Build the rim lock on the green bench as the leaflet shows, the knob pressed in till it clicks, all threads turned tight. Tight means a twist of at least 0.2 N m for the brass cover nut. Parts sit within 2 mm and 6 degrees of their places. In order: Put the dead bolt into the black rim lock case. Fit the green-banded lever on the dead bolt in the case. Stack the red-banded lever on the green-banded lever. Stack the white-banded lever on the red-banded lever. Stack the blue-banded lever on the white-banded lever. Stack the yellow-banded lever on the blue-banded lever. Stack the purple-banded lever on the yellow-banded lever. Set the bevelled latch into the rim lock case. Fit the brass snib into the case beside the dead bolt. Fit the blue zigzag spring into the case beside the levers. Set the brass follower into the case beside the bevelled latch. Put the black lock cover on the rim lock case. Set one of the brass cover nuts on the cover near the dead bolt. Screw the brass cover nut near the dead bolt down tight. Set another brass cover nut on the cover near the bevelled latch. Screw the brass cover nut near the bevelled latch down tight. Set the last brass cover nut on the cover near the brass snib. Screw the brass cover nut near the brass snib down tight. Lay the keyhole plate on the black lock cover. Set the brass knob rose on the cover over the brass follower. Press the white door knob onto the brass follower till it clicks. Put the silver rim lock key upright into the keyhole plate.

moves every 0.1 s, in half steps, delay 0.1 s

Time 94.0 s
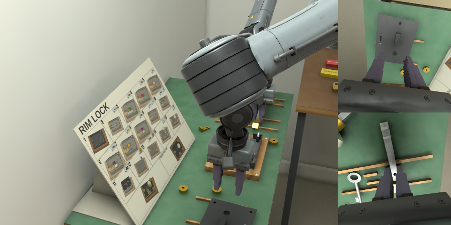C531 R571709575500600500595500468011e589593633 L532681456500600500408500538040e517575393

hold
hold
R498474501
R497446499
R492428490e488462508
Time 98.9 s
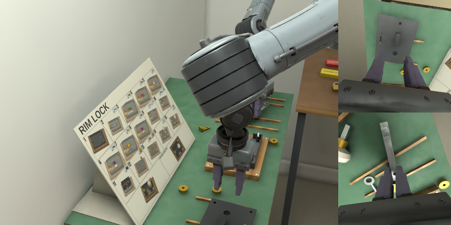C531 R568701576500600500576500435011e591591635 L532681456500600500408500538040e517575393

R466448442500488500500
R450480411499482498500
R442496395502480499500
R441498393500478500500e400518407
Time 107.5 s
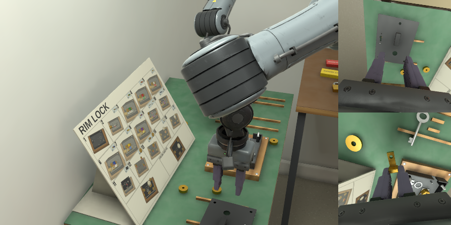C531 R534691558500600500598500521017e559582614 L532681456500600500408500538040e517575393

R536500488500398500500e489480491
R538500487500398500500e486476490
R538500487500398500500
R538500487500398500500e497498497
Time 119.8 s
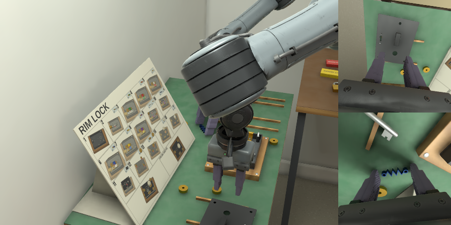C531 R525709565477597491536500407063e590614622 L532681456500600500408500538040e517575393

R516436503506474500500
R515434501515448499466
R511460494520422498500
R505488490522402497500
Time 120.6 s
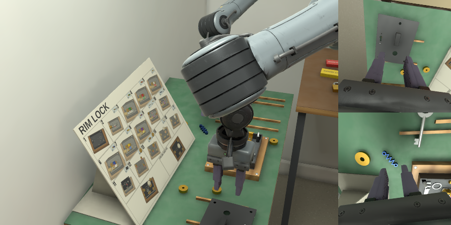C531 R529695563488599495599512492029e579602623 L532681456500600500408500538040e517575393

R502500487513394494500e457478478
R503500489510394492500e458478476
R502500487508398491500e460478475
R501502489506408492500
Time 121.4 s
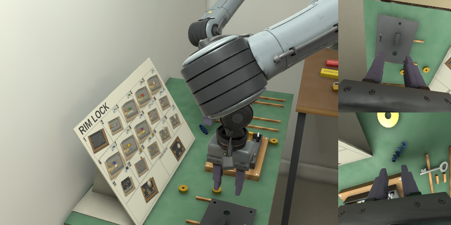C531 R530699558500600500545500590029e565596614 L532681456500600500408500538040e517575393

hold
hold
R502516499500500500496
R502532499
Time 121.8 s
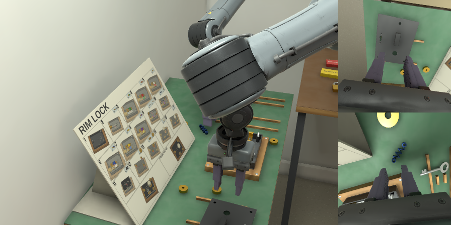C531 R529699558500600500545500589029e565596614 L532681456500600500408500538040e517575393

R500536500
R499534498
R500530500
R500524500
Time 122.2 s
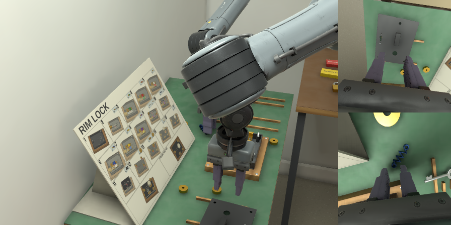C531 R530707558500600500545500590025e565600611 L532681456500600500408500538040e517575393

R500512500
hold
hold
R500500500500500500475
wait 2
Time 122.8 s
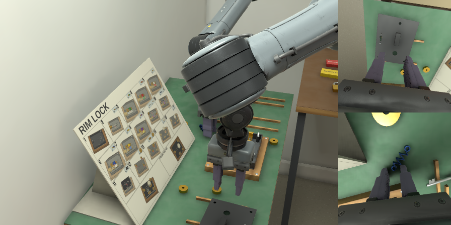C531 R530710558500600500545500590025e565602610 L532681456500600500408500538040e517575393

hold
hold
hold
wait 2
R500476500
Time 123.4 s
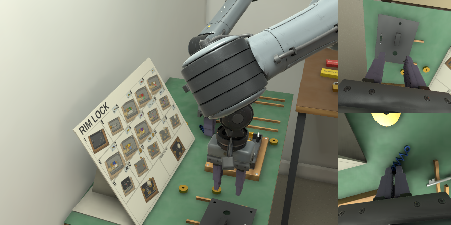C531 R530710558500600500545500590009e565602610 L532681456500600500408500538040e517575393

R500448500
R499426503
R502418499500492500500
R510440484499458498500
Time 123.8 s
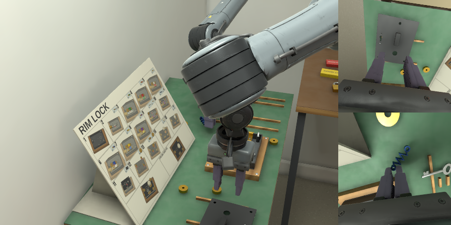C531 R530699558500600500545500589009e565597614 L532681456500600500408500538040e517575393

R518470471499422498500e478470490
R523488461500404500500e476476485
R525496460500396500500e473482477
R525500460500394500500
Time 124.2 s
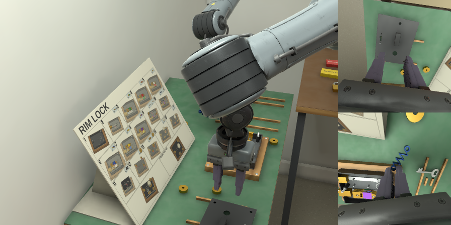C531 R533690553500600500495500600009e561590613 L532681456500600500408500538040e517575393

R523500461500396500500
R523500461500396500500
R523500463500396500500
R523500463499394498500
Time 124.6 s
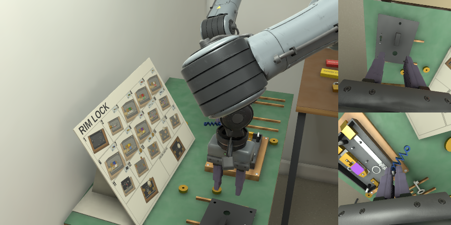C531 R538690544500600500424500565009e555587607 L532681456500600500408500538040e517575393

R523500461499396498500
R523500461500400500500e472480461
R521504468500408500500e475480464
R514522479500436500500
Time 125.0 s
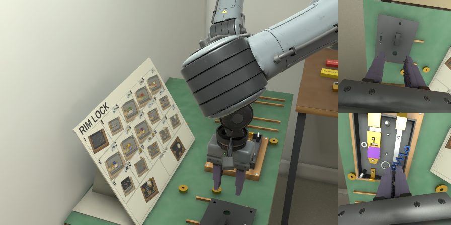C531 R544691535500600500400500490009e549584599 L532681456500600500408500538040e517575393

R506538487500466500500
R504540494498486501500
R502534499
R498520501
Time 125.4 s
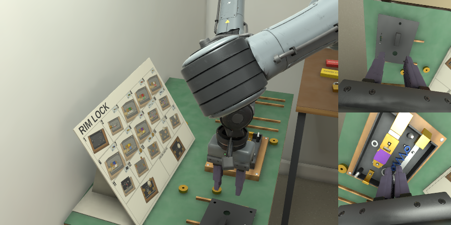C531 R546697532500600500409500459009e548586594 L532681456500600500408500538040e517575393

hold
R500500500
hold
hold
R500502500502498499500
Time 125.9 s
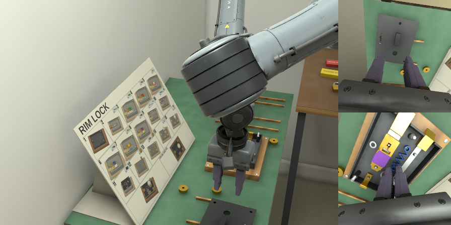C531 R546700532500600499409499459009e548588593 L532681456500600500408500538040e517575393

R500506500
R502506499
R500504500
R500504500
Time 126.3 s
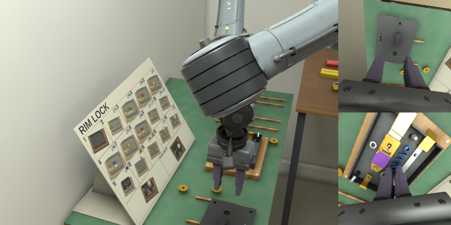C531 R546701532500600500409500458009e548588592 L532681456500600500408500538040e517575393

R500506500
R500508500
R500508500
R500508500
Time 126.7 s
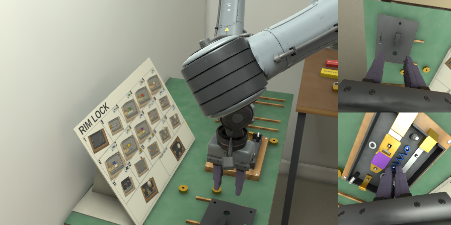C531 R546702532500600500409500458009e548589592 L532681456500600500408500538040e517575393

R500510500
hold
hold
hold
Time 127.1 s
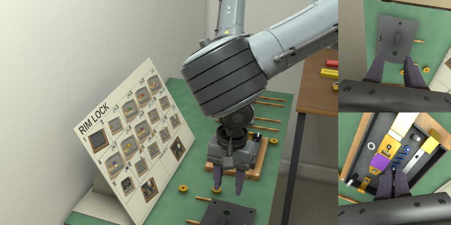C531 R546704532500600500409500458009e548590592 L532681456500600500408500538040e517575393

R500500500500500500510
R500500500500500500505
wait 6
R500488500
R500464500
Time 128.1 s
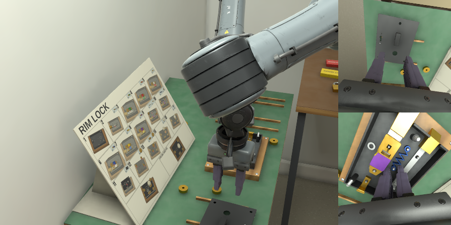C531 R546704532500600500409500458014e548590592 L532681456500600500408500538040e517575393

R497448516500512500500
R490446541500532500500
R486460572500554500522
R482482597500572500500
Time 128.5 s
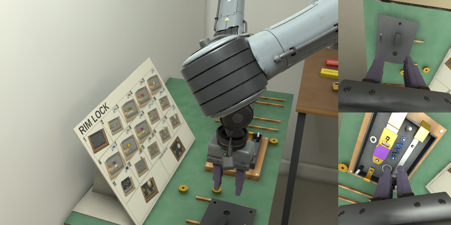C531 R545694536500600500405500469014e549584598 L532681456500600500408500538040e517575393

R478496611500584500500
R477500615500588500500
R477502615500588500500
R476502613500586500500
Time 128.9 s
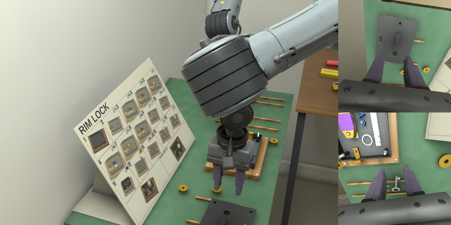C531 R540692560500600500405500530036e562581617 L532681456500600501408500538040e517575393

R476500613500586500500e559490552
R477500615500588500500
R477500615500588500500
R479500614500586500500
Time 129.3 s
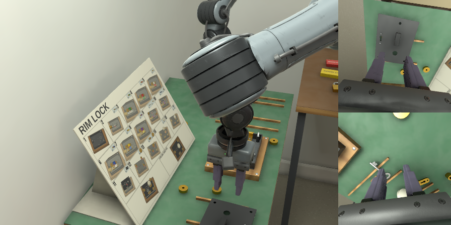C531 R535692585500600500445500583036e576580630 L532681456500600501408500538040e517575393

R476500613502586499500
R476500613502588499500
R476504607501582502500
R480514599501574502500
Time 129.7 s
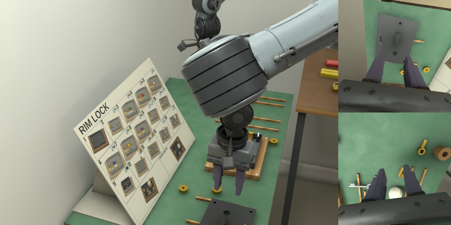C531 R530692611501600500510500600036e585581635 L532681456500600500408500538040e517575393

R485524570500554500500
R493532530500524500500
R497528505e487510492
R501514497
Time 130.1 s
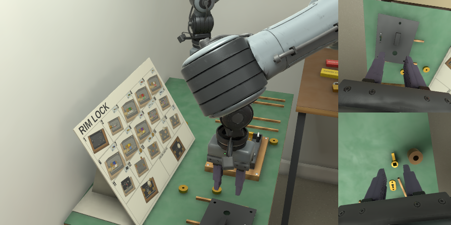C531 R526696627500600499548500588036e586584635 L532681457500600500408500538040e517575393

R498502501
R501500502502500499500
hold
R501500497500500500500
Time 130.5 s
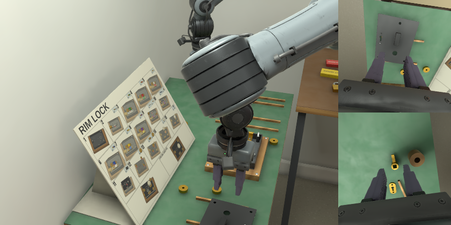C531 R526698627500600500548500588036e585584634 L532681457500600500408500538040e517575393

R500508500500500500496
R501524502
R500536500
R499536498
